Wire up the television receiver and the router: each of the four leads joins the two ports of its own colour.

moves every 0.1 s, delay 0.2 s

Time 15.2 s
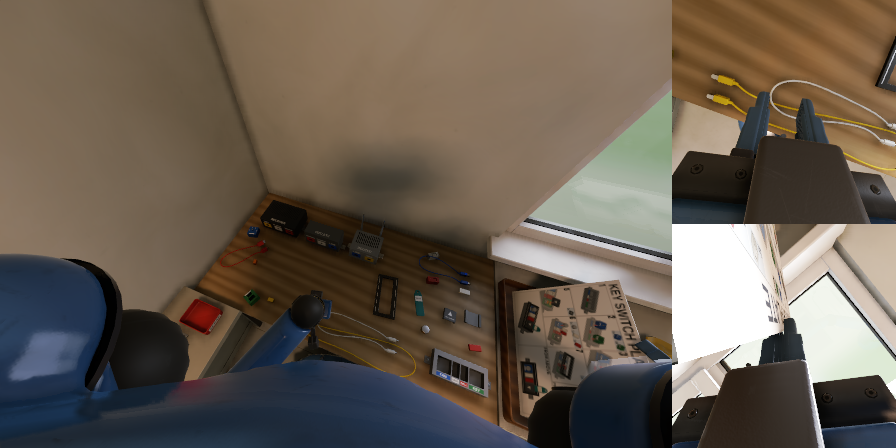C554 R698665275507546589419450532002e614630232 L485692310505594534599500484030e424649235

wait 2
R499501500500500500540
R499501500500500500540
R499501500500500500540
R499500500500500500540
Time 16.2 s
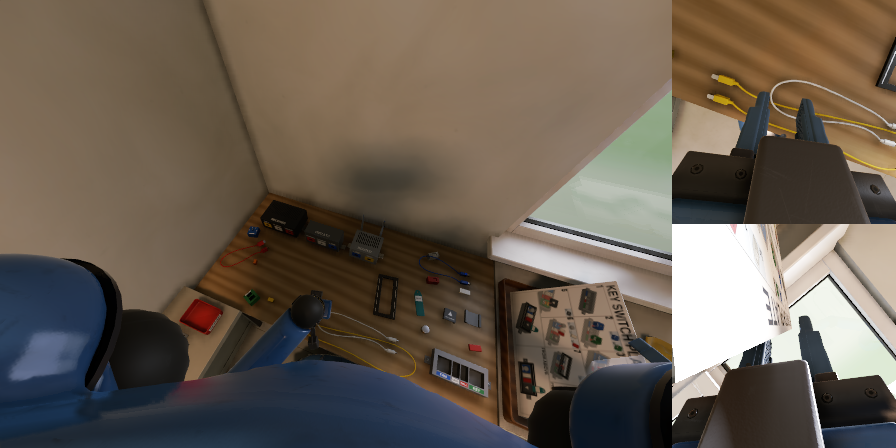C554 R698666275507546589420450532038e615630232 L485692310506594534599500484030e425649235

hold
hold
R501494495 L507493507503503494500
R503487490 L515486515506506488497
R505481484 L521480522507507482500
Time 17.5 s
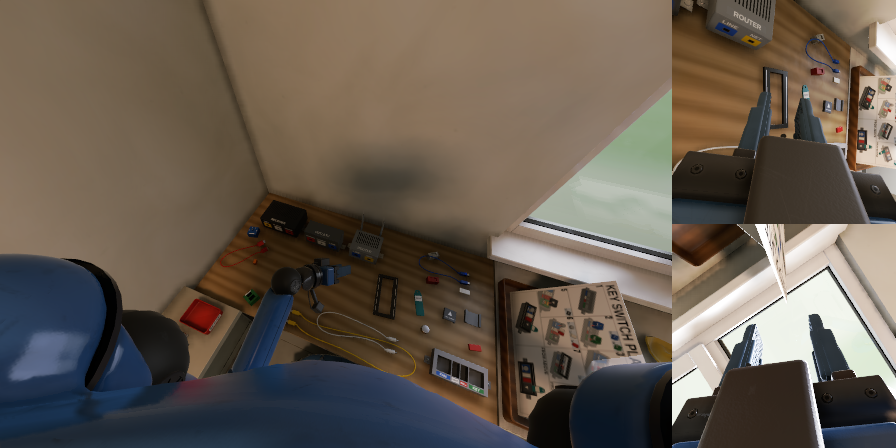C554 R699650265512551586412465533047e616628228 L507670334568559543573442463027e438651235

R472514540480489471489
R472515541478487473500 L500500499500500499500
R473515540477486476497 L500500499
R473516540476485480500
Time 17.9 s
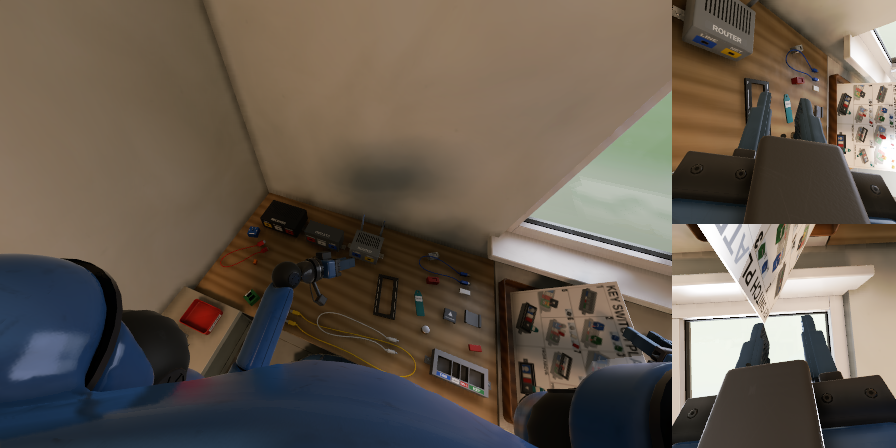C554 R687657284527568568404520518036e596644241 L510667337574552543567436462027e440652238

R473516541475484483496
R473516542475483486500
R472516542474482489500
R471517542474480492500
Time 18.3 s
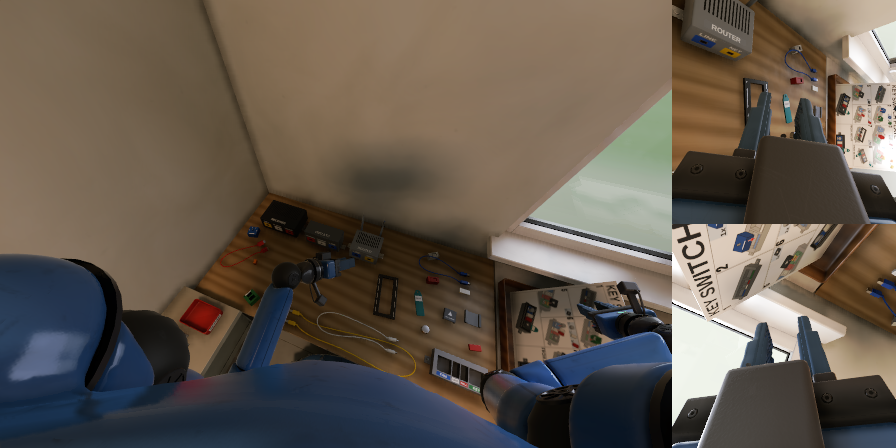C554 R676664300533580550411544487029e587647248 L510667337574552543567436462027e440652238

R470517543475478495500
R469518544476477500500
R469519545478477503500
R468519545480476506500
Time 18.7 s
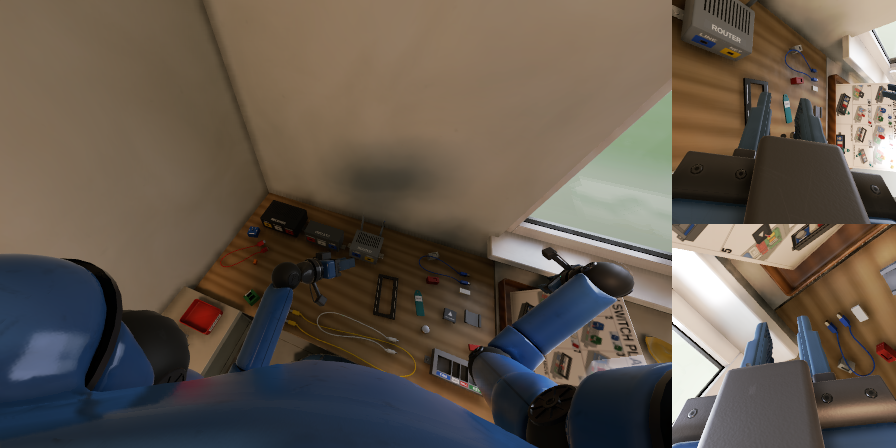C554 R663671320530592526428539443029e585646259 L510667337574552543567436462027e440652238

R468518544483475509500
R471516541488477511500
R474514535492480511500
R478511527495484509500
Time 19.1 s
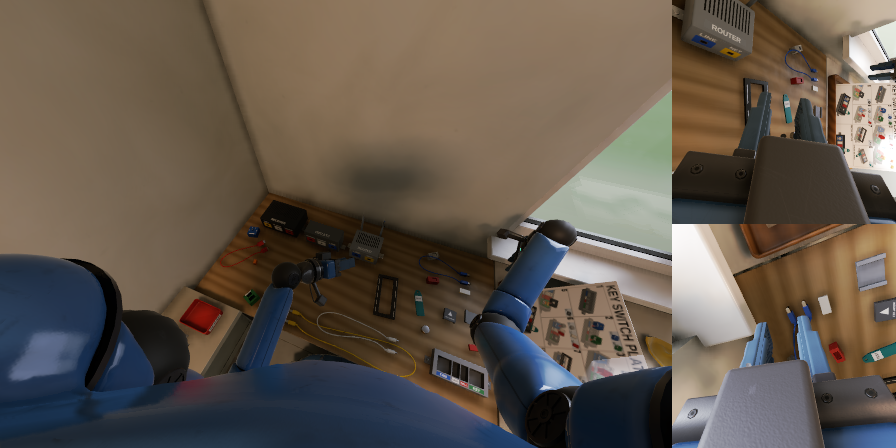C554 R649680340514599506453512413029e588638276 L510667337574552543567436462027e440652237

R484508520497489507500
R491504511499494505500
hold
hold
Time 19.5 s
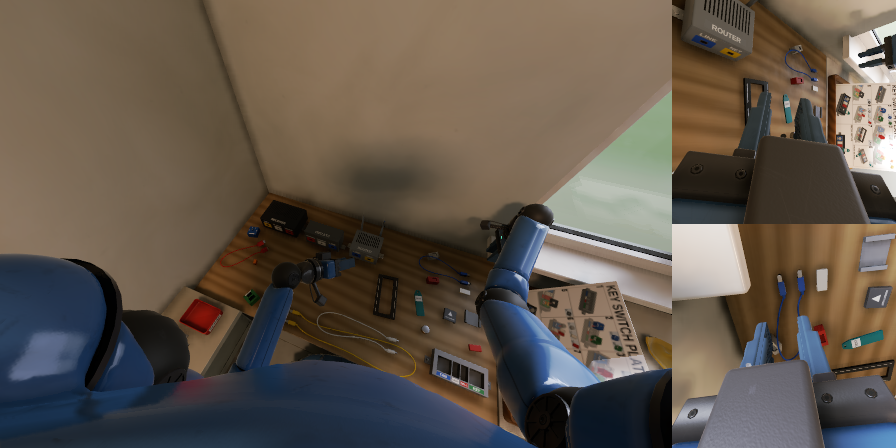C554 R641685351501600499472500404029e591630287 L510667337574552543567436462027e440652237

hold
hold
hold
R501500500
R501500501
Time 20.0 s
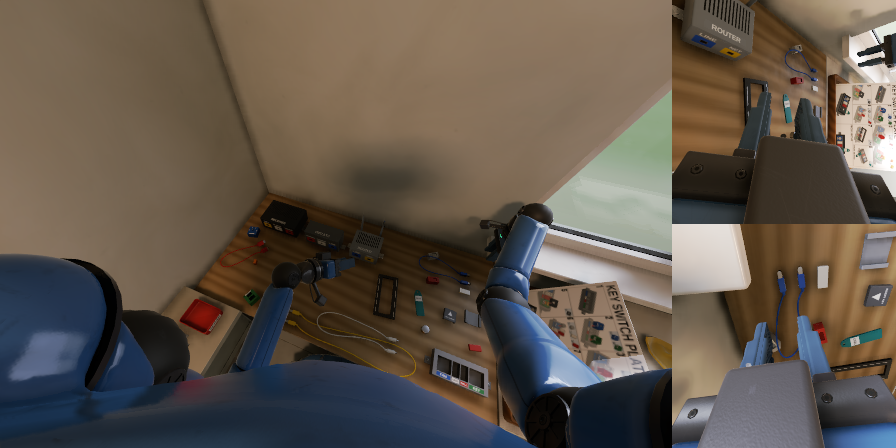C554 R641685351500600500472500404029e592629288 L510667337574552543567436462027e440652238

hold
R500500500
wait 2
R500502499 L500501500
R500506500e500507500 L500506500e500506501
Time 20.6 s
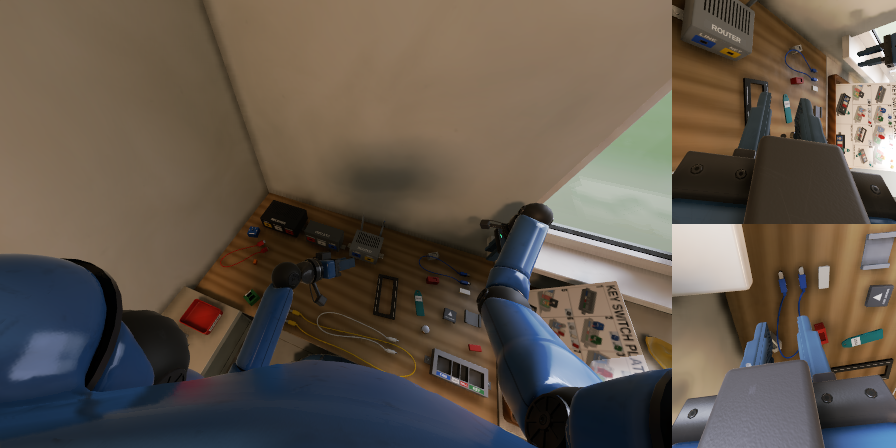C554 R641685351500600500472500404029e592629288 L510667337574552543567436462027e440652238

R500512500e500514500 L500512500e500514501
R500518500e499520500 L500518500e500519500
R500523500e499521500 L500523500e500520500
R500526500e499521500 L500526500e500520499
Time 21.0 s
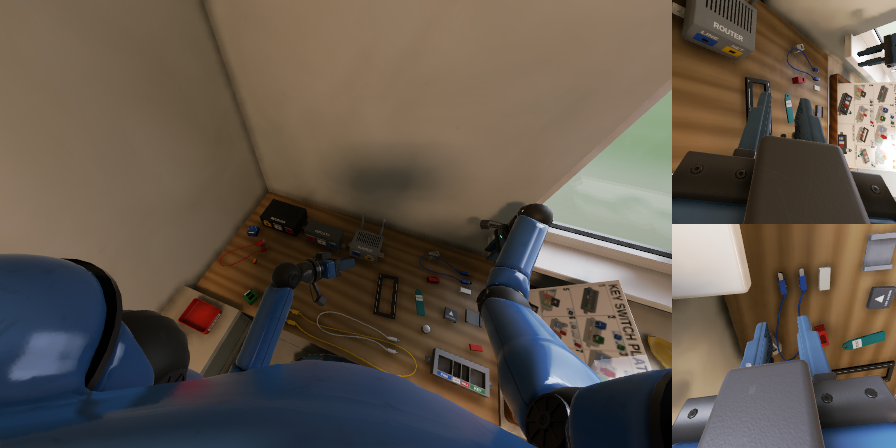C554 R641685351500600500472500404029e592629289 L510668337574552543567436462027e440652238

R500523500e500521500 L500523500e500520500
R500521500e500521500 L500521500e500520500
R500518500e499521500 L500519500e500520500
R500520500e499521500 L500519500e500520500
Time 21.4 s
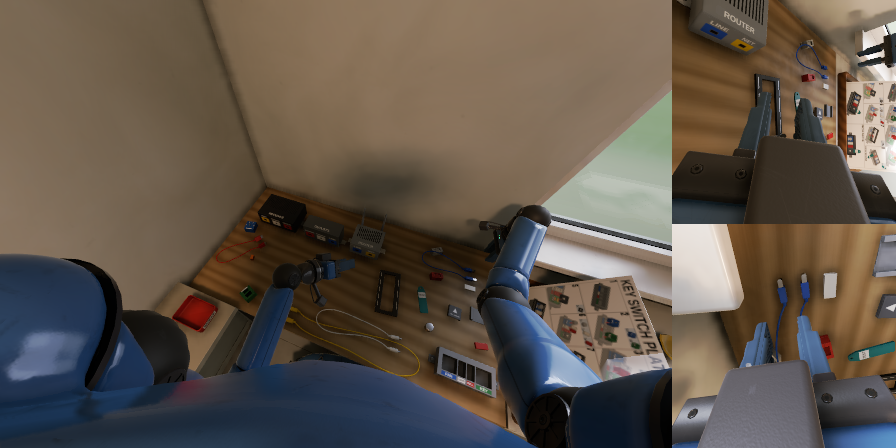C554 R641687351500600500472500404029e592629288 L510669337574552543567436462027e440652237

R500520500e500521500 L500519500e500520500
R500519500e500521500 L500519500e500520500
R500519500e500521500 L500519500e500520500
R500520500e499521500 L500520500e500520500
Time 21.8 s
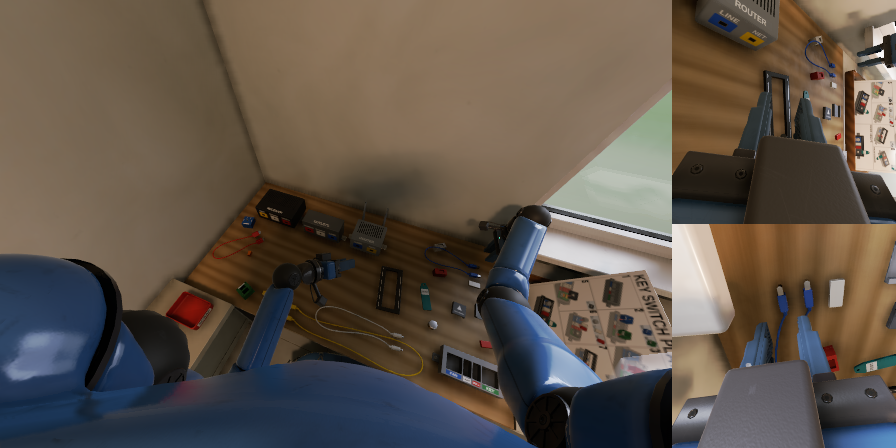C554 R641687351500600500472500404029e592629288 L510669337574552543567436462027e440652237

R500520500e499521500 L500520499e500520500
R500519500e500521500 L500519499e500521500
R500514500e500521500 L499515500e500521501
R500507500e500514500 L499508500e501514501
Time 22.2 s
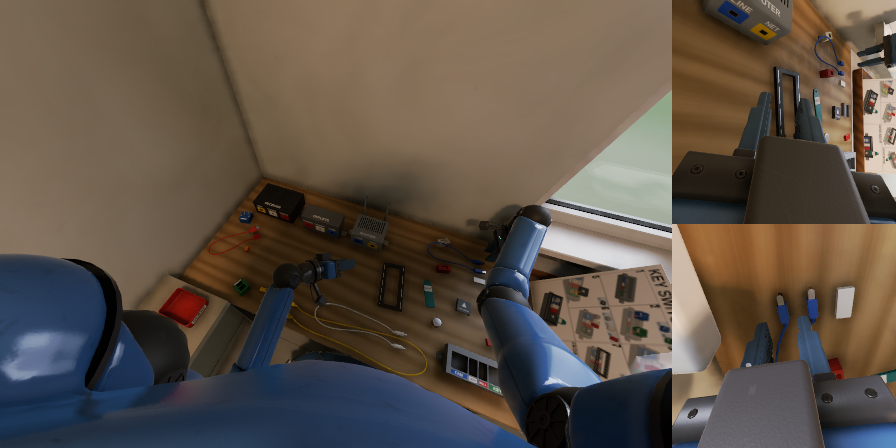C554 R641687351500600500472500404029e592629288 L510669337574552543567436462027e440652237

L500502500
hold
hold
hold
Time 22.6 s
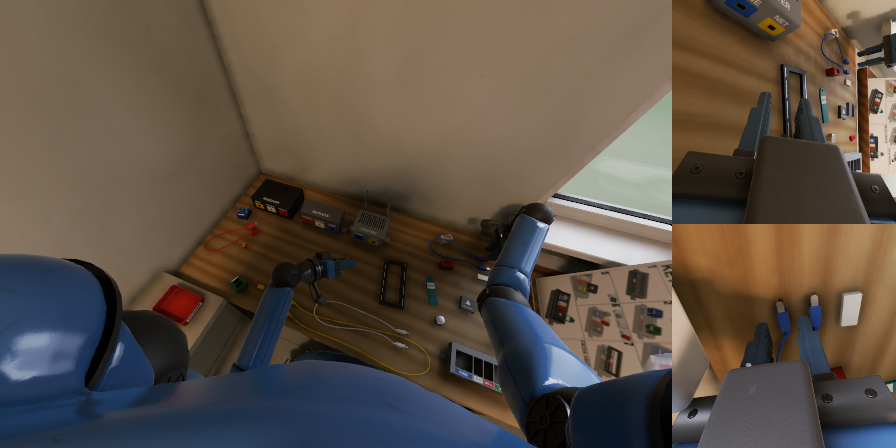C554 R641684351500600500472500404029e592629288 L510667337574552543567436462027e440652238

R501507500
R503514500500499500500
R504519499
R504520500500499499500
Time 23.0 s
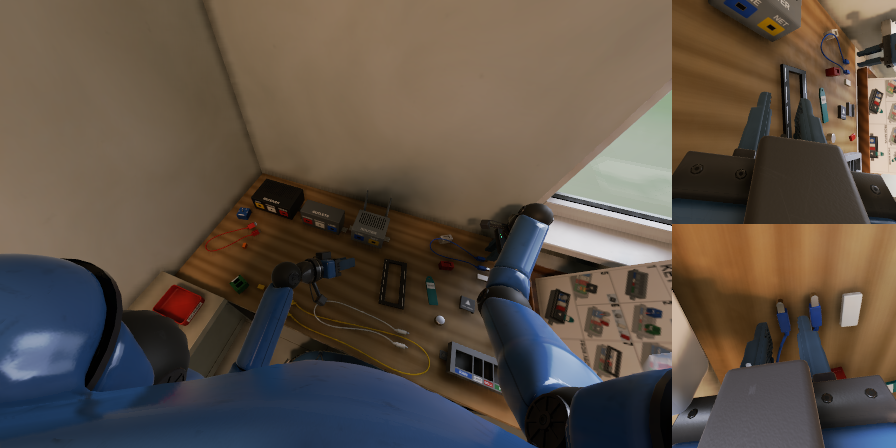C554 R641686351500600500472500404029e592629289 L510667337574552543567436462027e440652238

R502518500
R500513500
R500507500
R500502500
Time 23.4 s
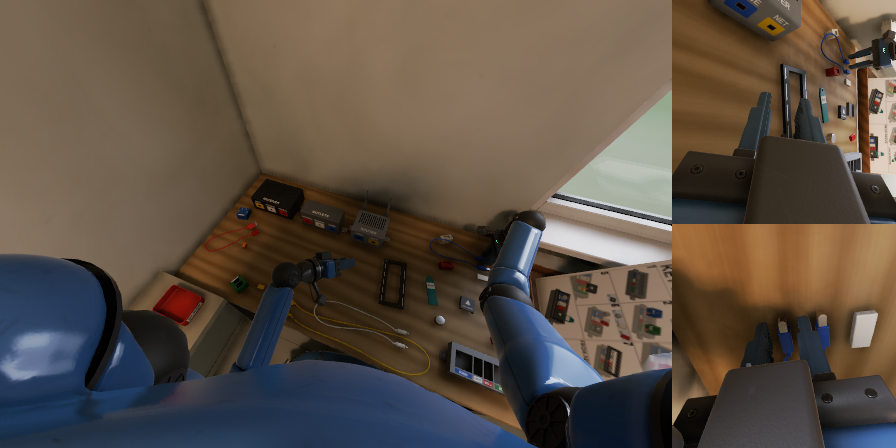C554 R643694351500600500474500404029e593628289 L510667337574552543567436462027e440652238

hold
R500500500500500500471
R500500500
hold
hold
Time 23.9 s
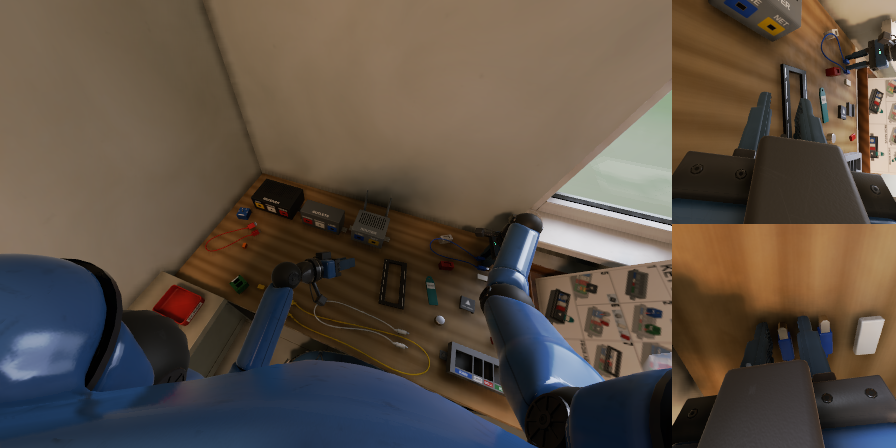C554 R643696351500600500474500404029e593627289 L510667337574552543567436462027e440652238

hold
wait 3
R498488500 L495504505502500504500
R495475502501499500500 L489509511503500507500
R486466506503497499500 L485511515504501508500
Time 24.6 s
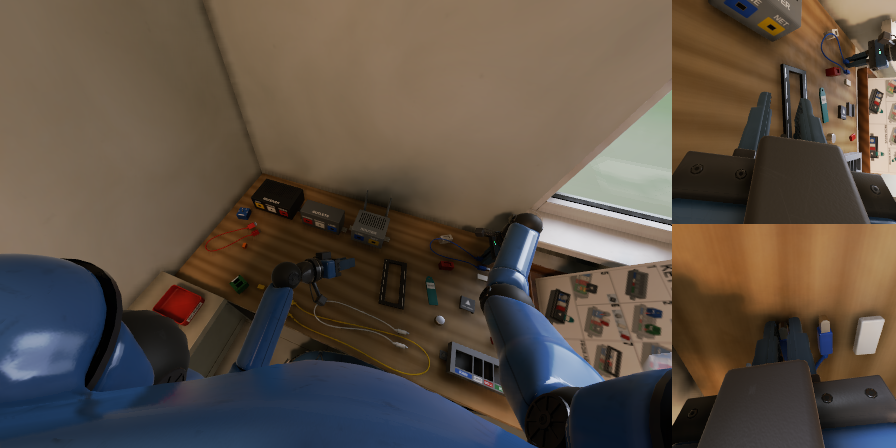C554 R643696351500600500474500404012e593627289 L510667337574552543567436462027e440652238

R475463509504495497500 L484512517505501509500
R464464513506494496500 L486511515505500509500
R455466517508492496500 L489509511504500507500
R451468518508491496500 L494504506502500504500
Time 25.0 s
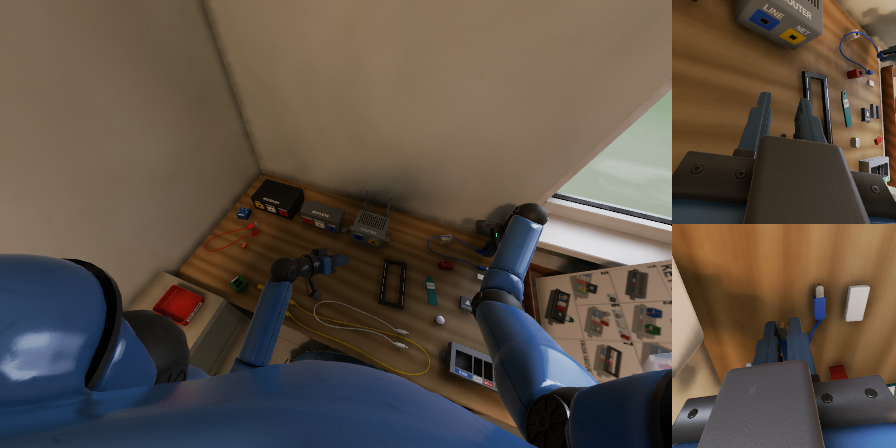C554 R637682354503600504478505403012e588632287 L504672343568558545573447458027e442653241

R450470519509491496500 L498501502
R450472519510491497500
R450472519510491497500
R450471519510491497500
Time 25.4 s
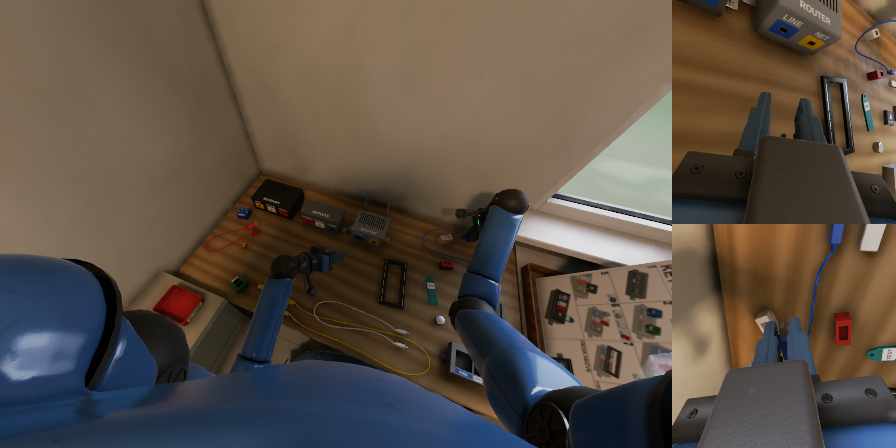C554 R616668362509598518491519402012e577638285 L502674346564560548577453456027e443653242

R450471519510491498500
R450471518510491498500
R449472517510491498500
R447474515509489498500
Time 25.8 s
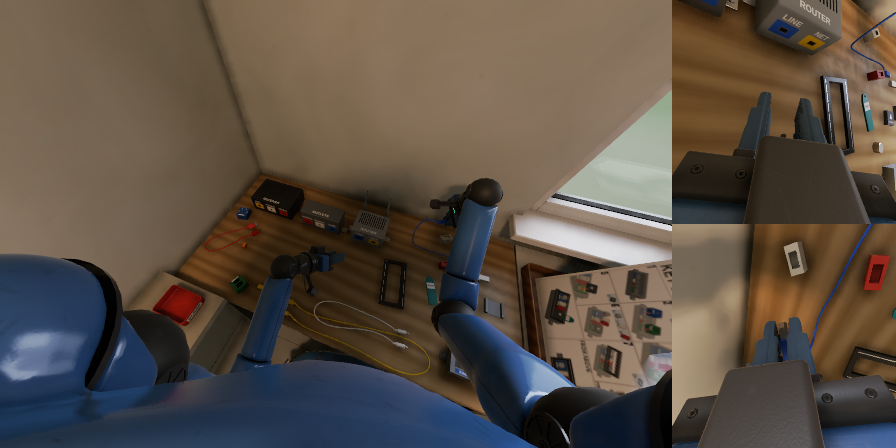C554 R594655370510594534506533406012e568640285 L502674346564560548577453456027e443653242

R445477512509488498500
R443481508509486498500
R441486503508485497500
R440492498508483497500
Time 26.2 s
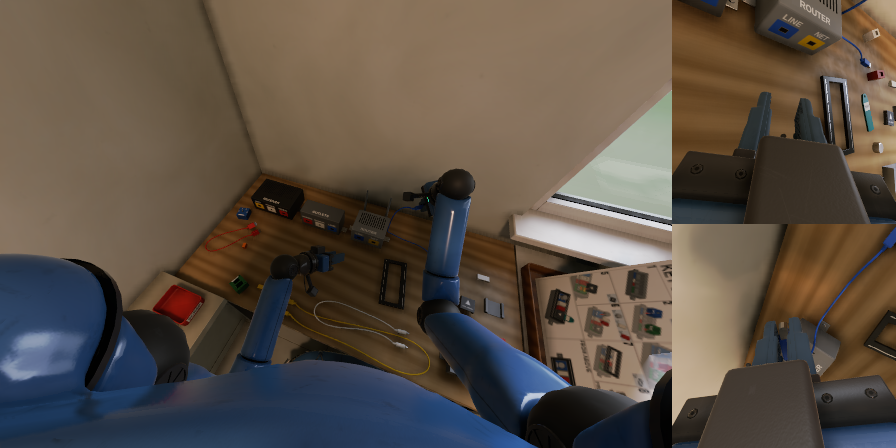C554 R570643377507587548522546414012e559641286 L502674346564560548577453456027e443653242

R441499494509482499500
R444510489509480503500
R448521485509479508500
R456533481508479513500
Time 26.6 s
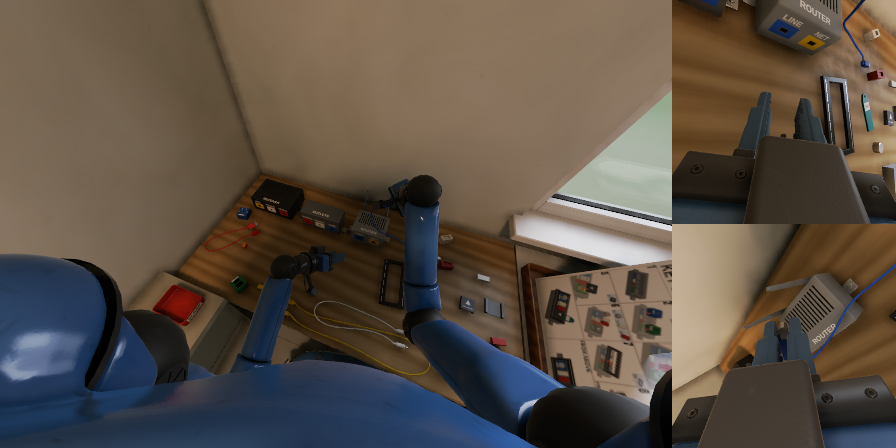C554 R544640377496580560544555429012e551644280 L502674346564560548577453456027e443653242

R463541478506479516500
R468546476505478518500
R472547476504479519500
R476543478503481517500
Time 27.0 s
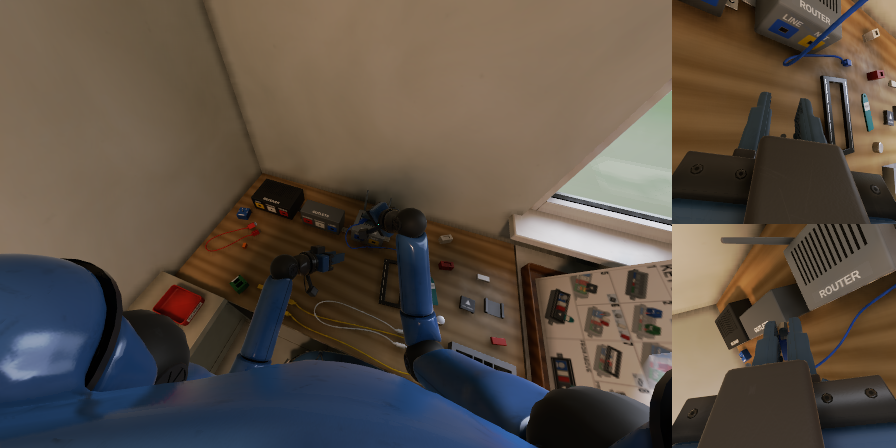C554 R523653369464569562553570452012e551651263 L502674346564560548577453456027e443653242

R480538481503483514500
R485530485502487511500
R489521489501491508500
R494510494501495504500
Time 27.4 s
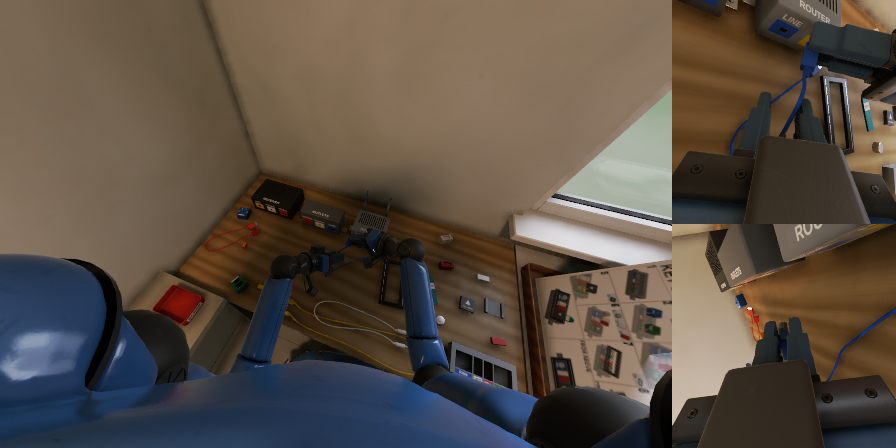C554 R512672360431553550545585472012e553653251 L502674346564560548577453456027e443653242

R498503498
hold
hold
L503503502
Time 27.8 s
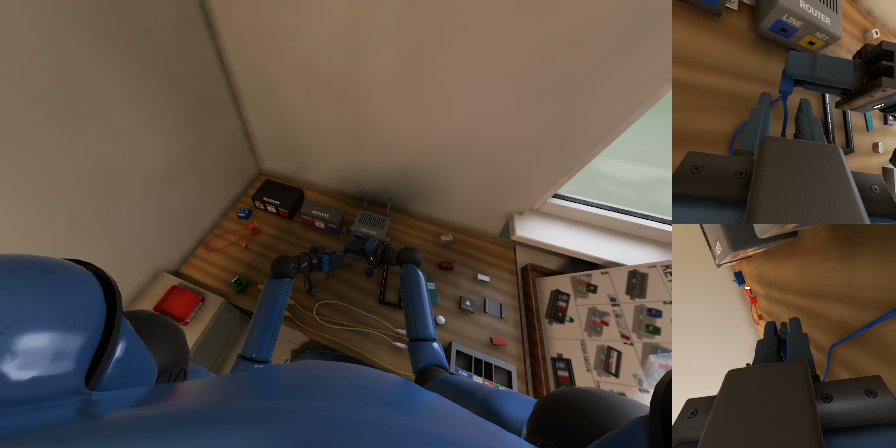C554 R509678357424547545541588477012e553653250 L502674346564560548577453456027e443653242

L506506504
L508507506
L509508507500499500500
L509508506
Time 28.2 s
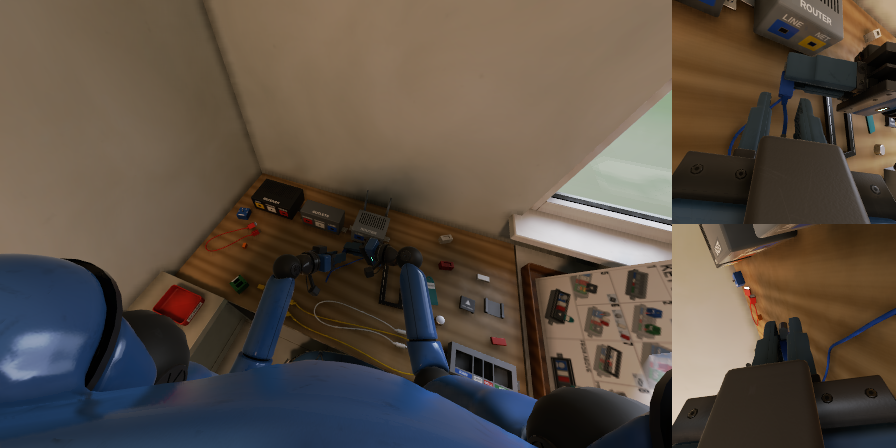C554 R509678357424547545541588477012e553653251 L503676347564560548577453456027e443653243

L507507505
L504503503
hold
hold
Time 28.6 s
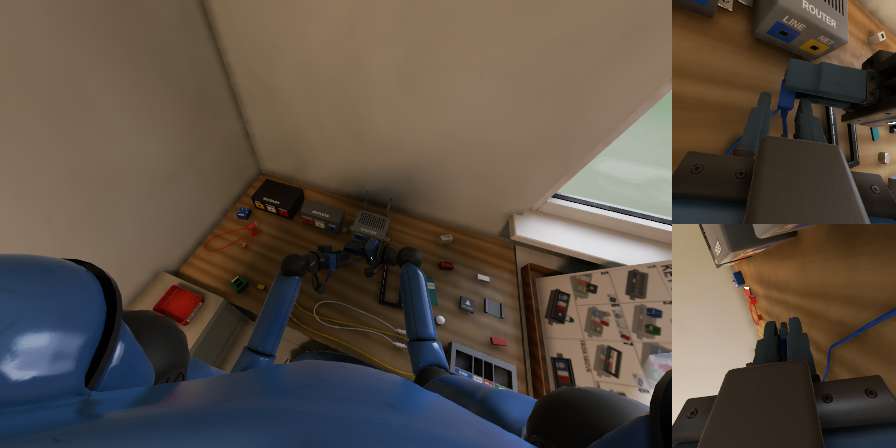C554 R509678357424547545541588477012e553653251 L507679350563560548577453457027e443653246

L500500499500500500473
hold
hold
hold
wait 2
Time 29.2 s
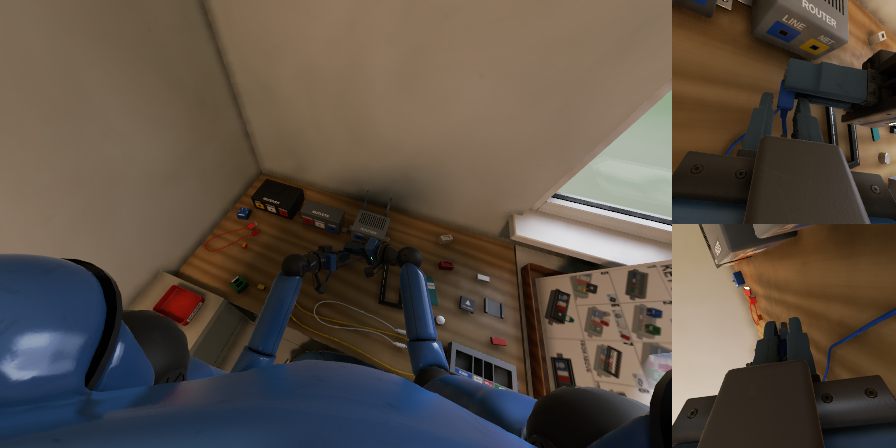C554 R509678357424547545541588477012e553653251 L507679350563560548577453457016e444653247

hold
hold
R500499500500500500513
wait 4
L500499500
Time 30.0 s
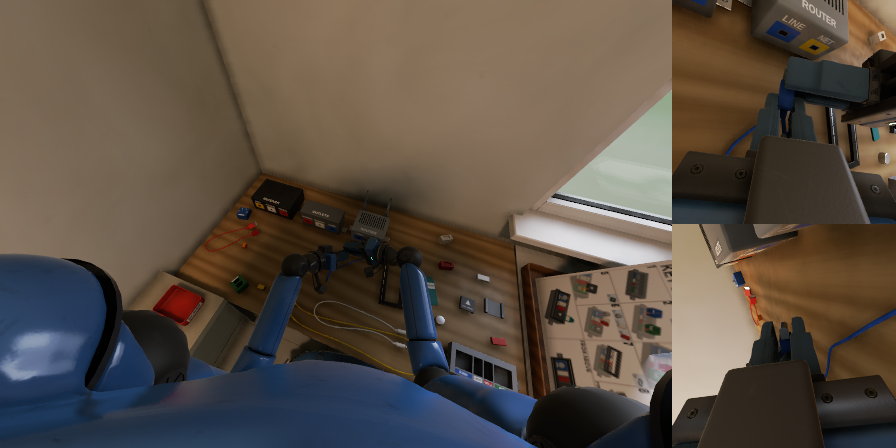C554 R509678357424547545541588477024e553653251 L507679350563560548577453457014e444653247

R507498497499500499500
R518492493499502498500
R528492491496506494500
R535496493491513487500
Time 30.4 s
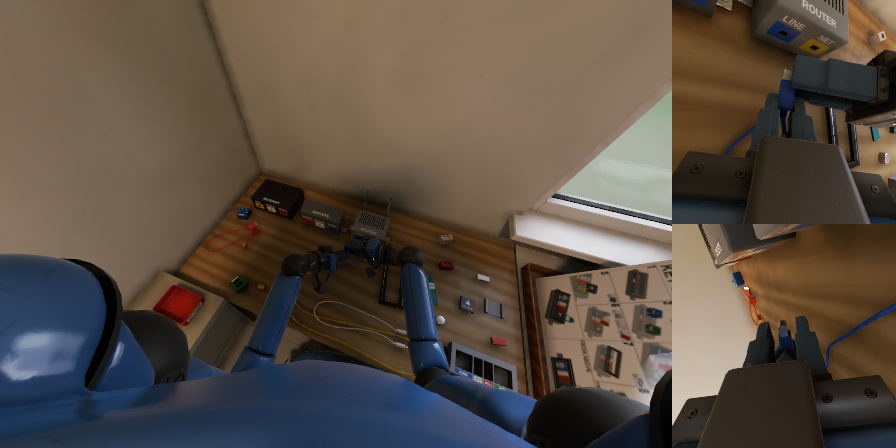C554 R511677356424548545541588476025e553653250 L507679350563560548577453457014e444653247

R535502497486519481497 L495502505502499503500
R532507501482523479500 L487506513504497508500
R529511504480524479500 L479510523507496514500
R527512505478524481500 L473514531510494520500
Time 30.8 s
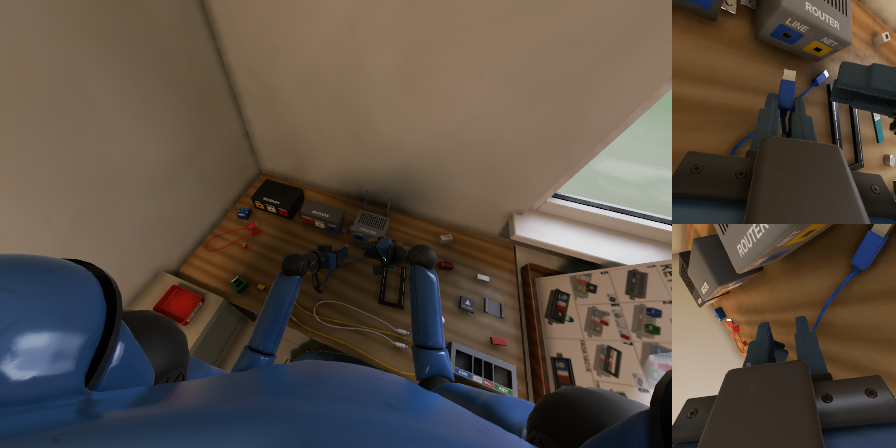C554 R525676353448569549551572453025e553654247 L505680352561562550579457457014e443653247

R525512504478522484500 L471516534510493522500
R521511503480519487500 L474515533509494520500
R517508502483516490500 L482513528507496515500
R513506502486513493500 L492511522504497509500
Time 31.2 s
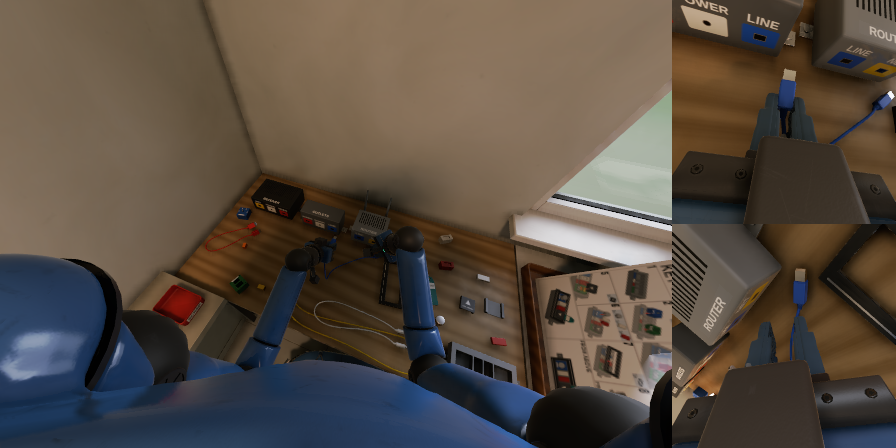C554 R537681355484593534543538418022e552652257 L494686365537568563591487460014e445654252

R508504501491508496500 L499507514
R503501500496503498500 L500502506
L500500501500500501500
hold
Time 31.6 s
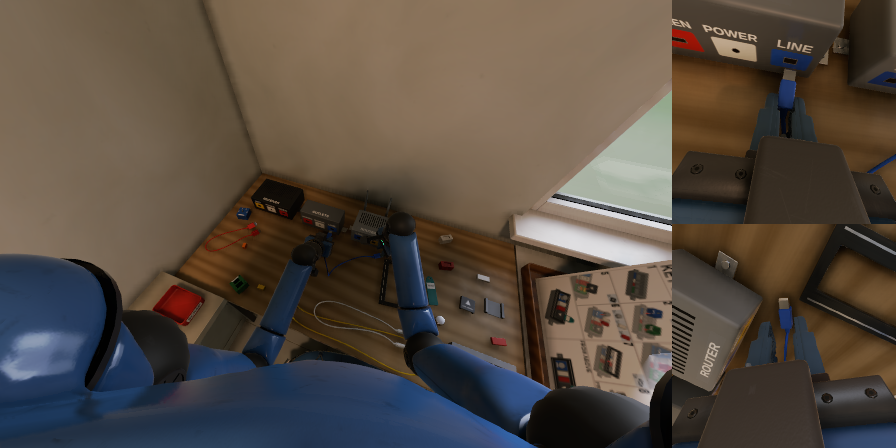C554 R542684355497598518530518407022e551649268 L491691373527568568593500463014e448654258

hold
L501499503
L503500507
L503500507
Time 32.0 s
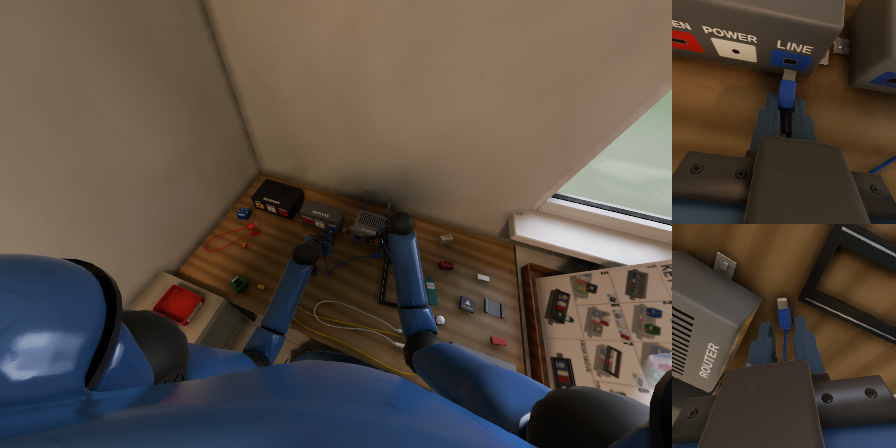C554 R542684356497598518531518407022e551649269 L491690374527568568593501463014e448654259

L502500505
L502499504
L502499504
L502499504
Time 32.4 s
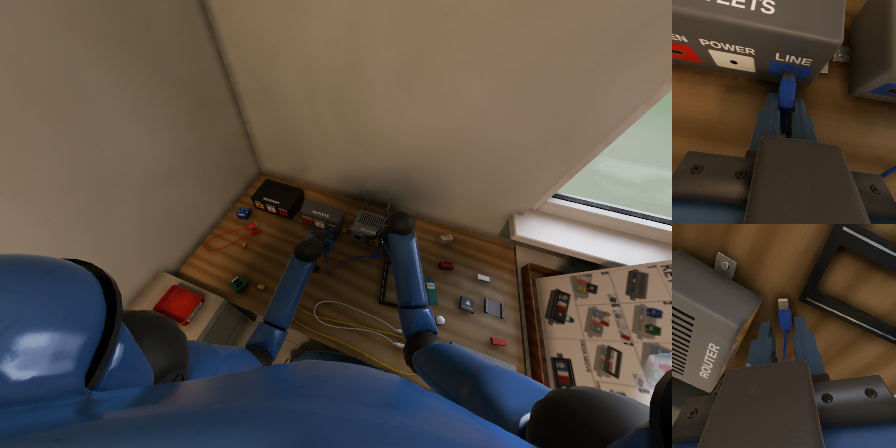C554 R542684355497598518531518407022e551649268 L492690376527569568593501463014e449654261

L502499503501500499500
hold
hold
L503499506
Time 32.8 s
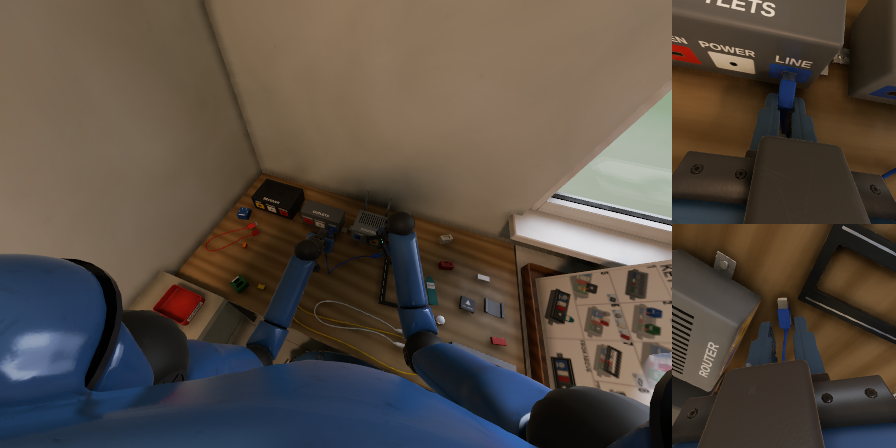C554 R542684356497598518531518407022e551649269 L492690377527568568593500463014e449654262

L504499509
L505499511
L506499514
hold
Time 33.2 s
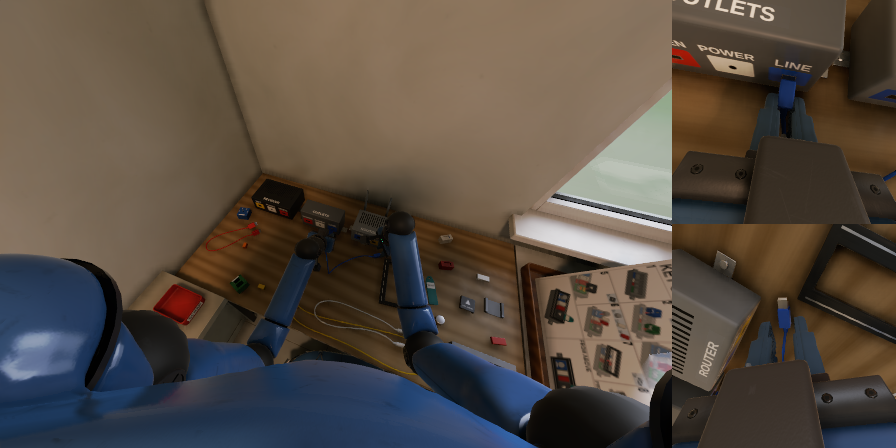C554 R542683356497598518531518407022e551649269 L493691379527569568593500463014e450654264

hold
hold
hold
L502499504
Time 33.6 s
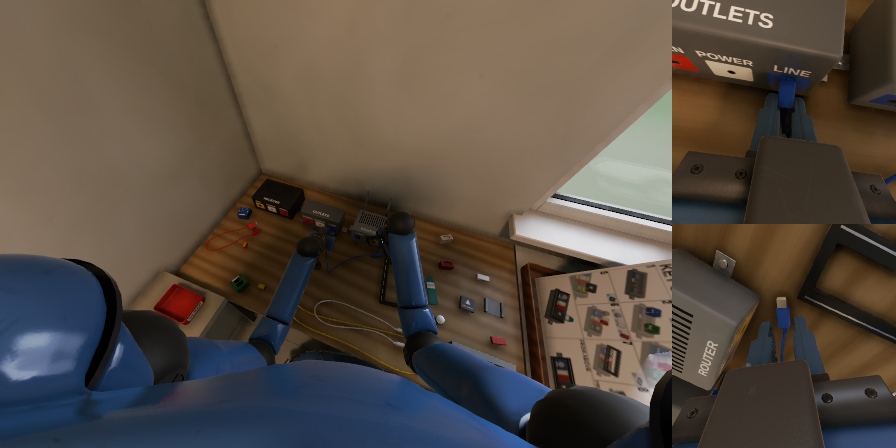C554 R542683356497598518531518407022e551649269 L494691380527569567593500463014e450654266

L500499500
L500499498
L500499498
hold
hold
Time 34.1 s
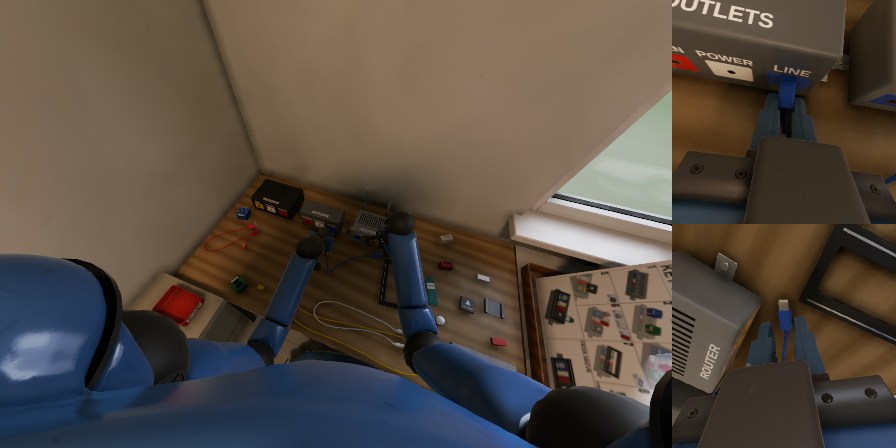C554 R542684355497598518531518407022e550649268 L493690378527568568593500464014e449654263

hold
L500499498
L500499498500501500512
L500499499
R501499499500500499500 L500497498500500500513
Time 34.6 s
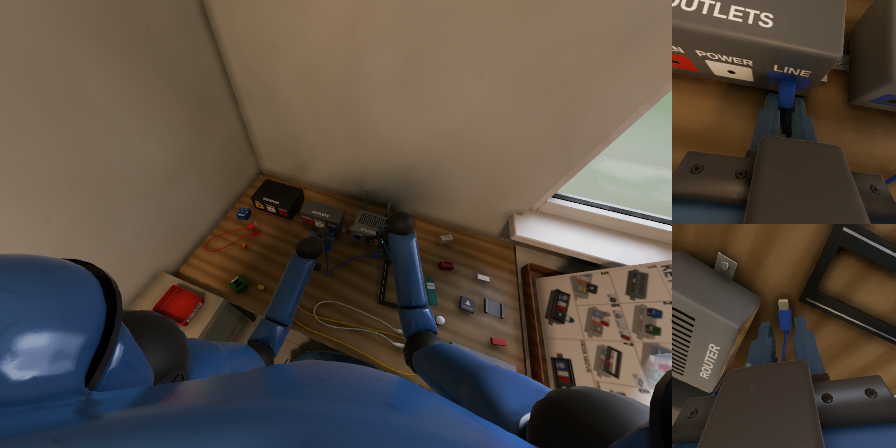C554 R542684355497598518531518407022e550649268 L493691379527568568593500463014e450654263

R508497498501497493500 L499489492500501500500
R516493497502494487500 L500481484500504500500
R523490496504491481500 L514479476500514500500
R528489495506489476500 L532481471500526500500
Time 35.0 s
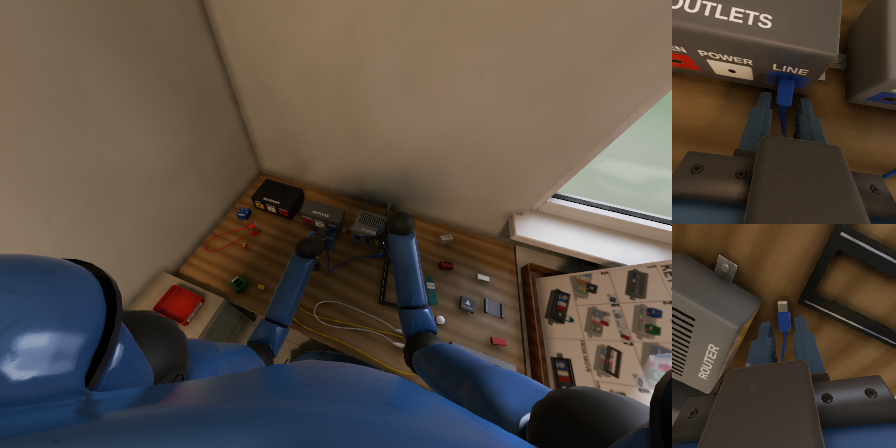C554 R543683355502598519533517407022e550649268 L493688377527568568593500462027e449654263

R532487493508487473500 L547490471499535501500
R534486493510486472500 L557498474499540501503
R530488494510486475500 L556502477499539500500
R525490495510488479500 L549502480499535500500
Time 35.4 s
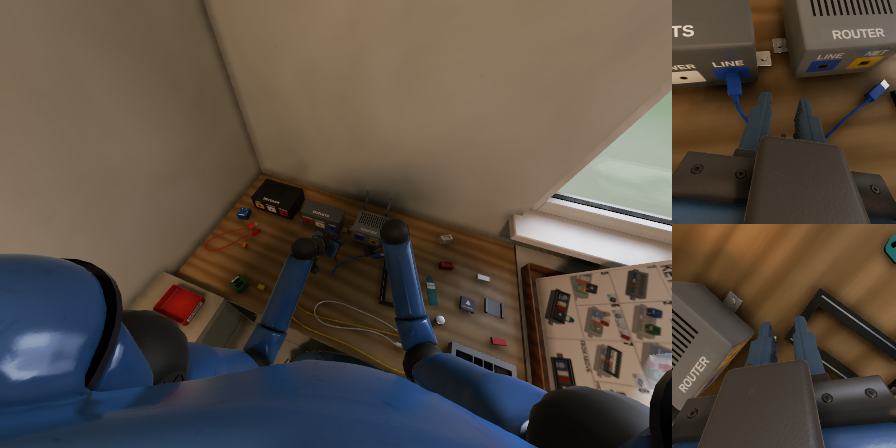C554 R556678353530590530553510416022e550651261 L505681366548569554574501433027e449654261

R519492496509490484500 L538501484499528501500
R513494497507493489500 L527500488500520500500
R507497498504497494500 L514500494500511500500
R502499499
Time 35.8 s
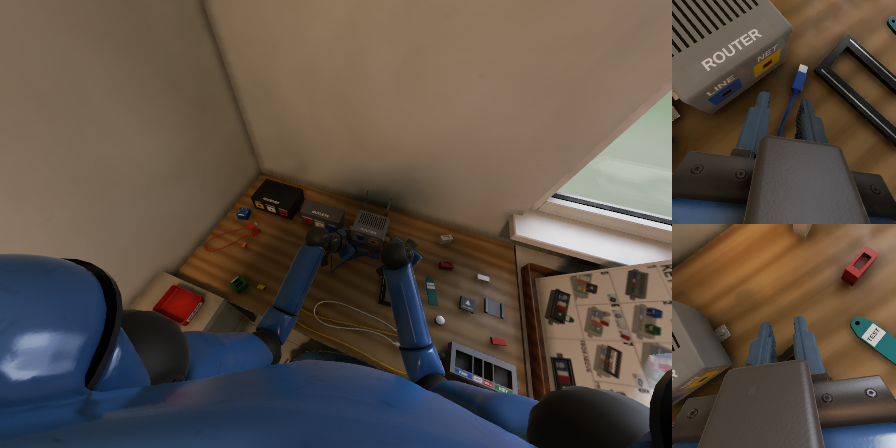C554 R567674350550571549570501428022e552654246 L526682356568570522531500405030e454652271

L500500500
R500500500500500500500
L501501500
L504507501500501500500
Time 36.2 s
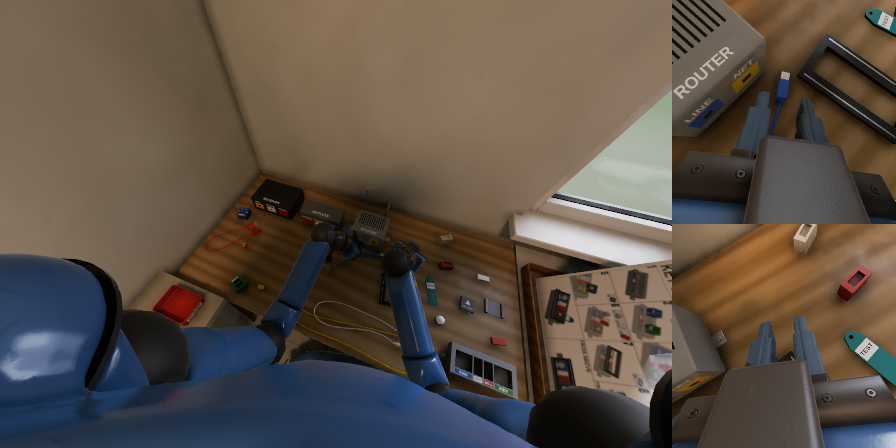C554 R569673350552567553572500430022e553654243 L530682355570570515521500402030e455652274

L508514503500502500500
L513519503
L516521503500501500500
L515517503500501500500
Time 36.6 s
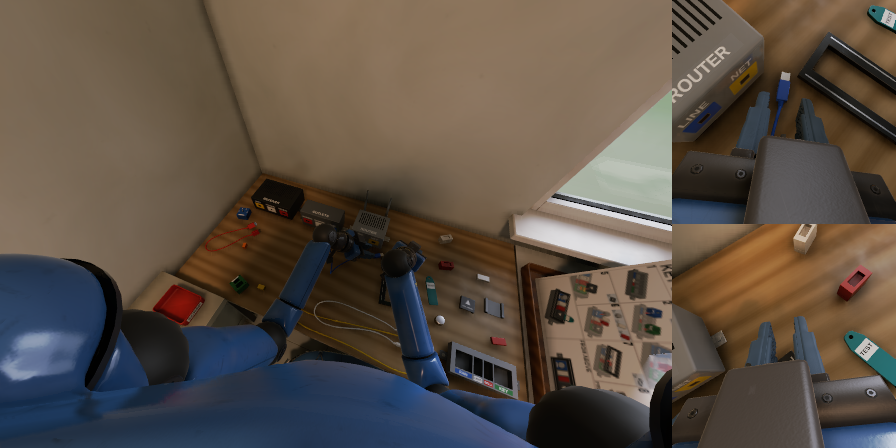C554 R569673350552567553572500430022e553654243 L532685356570570514520500402030e456651276

L512512502
L507507501
hold
hold
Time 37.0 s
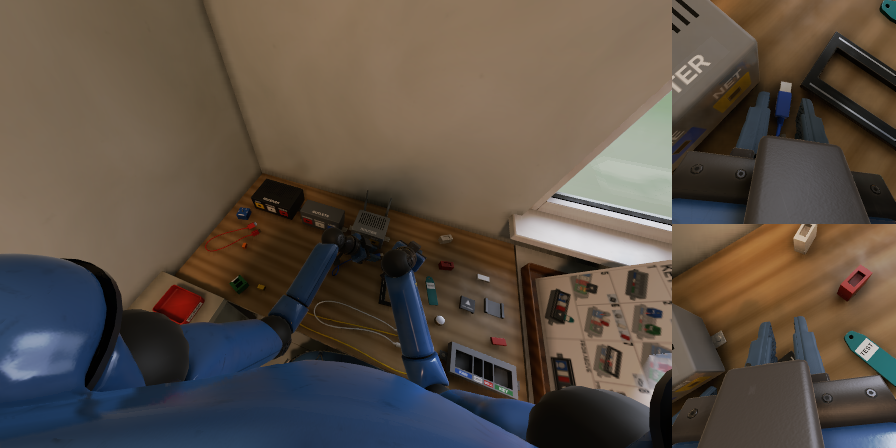C554 R569673350552567553572500430022e553654243 L538693357570570513518500402030e459650279

L499499500500500500470
hold
L500500500
hold
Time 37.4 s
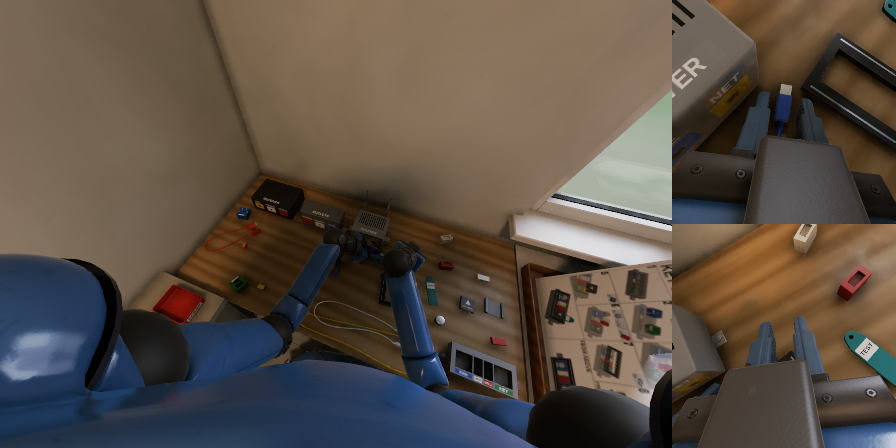C554 R569673350552567553572500430022e553654243 L539693357570570513518500402030e459650279

hold
hold
hold
hold
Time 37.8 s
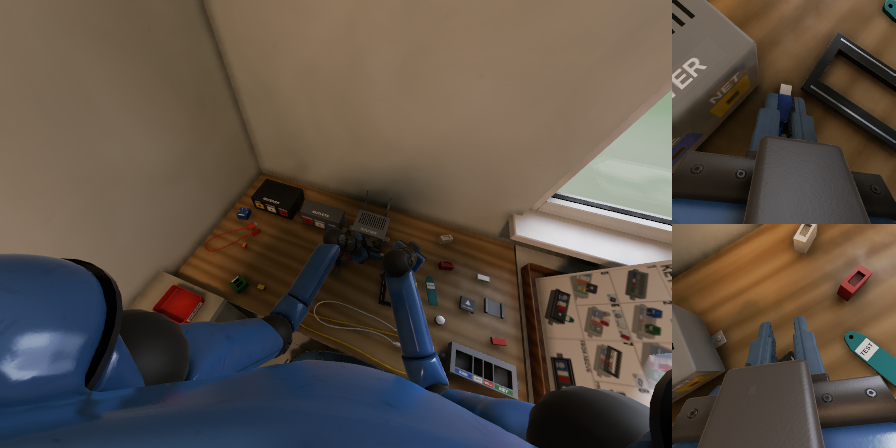C554 R569673350552567553572500430022e553654243 L539693357570570513518500402014e459650279

L498488500500497500500
L494477501500492500500
L486478503500480500500
L477485505500468499500
L471492506501461499500
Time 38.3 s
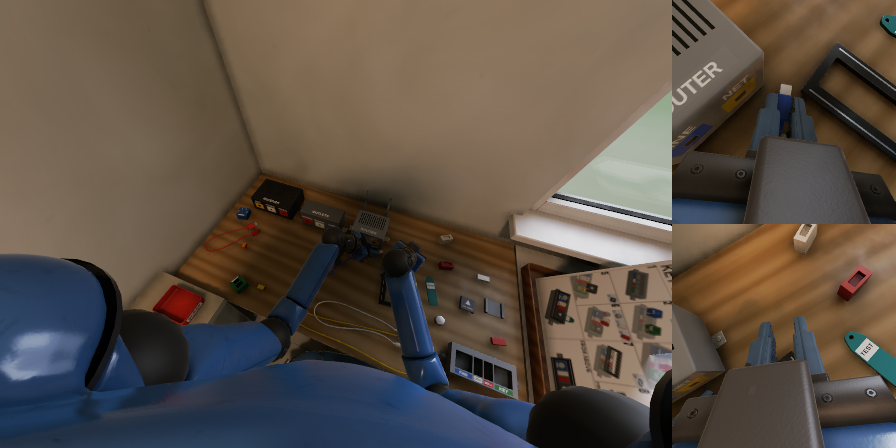C554 R569673350552567553572500430022e552654243 L536687358567570524534500406014e457652274

L469497506501459500500
L472500507501462499500
L477501509501467499500
L485503511500476500500
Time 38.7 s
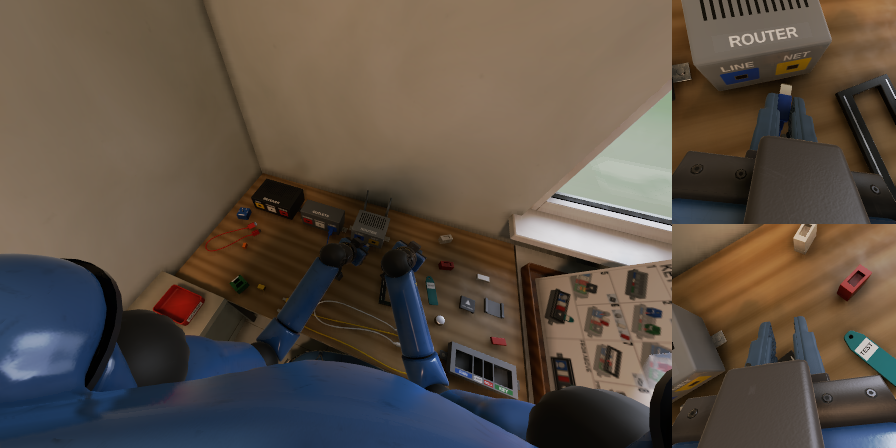C554 R569673350552567553572500430022e553654243 L524684360546570555576500435014e452654264

L493506513500485500500
L498505509500493500500
L500501503500498500500
L500500500
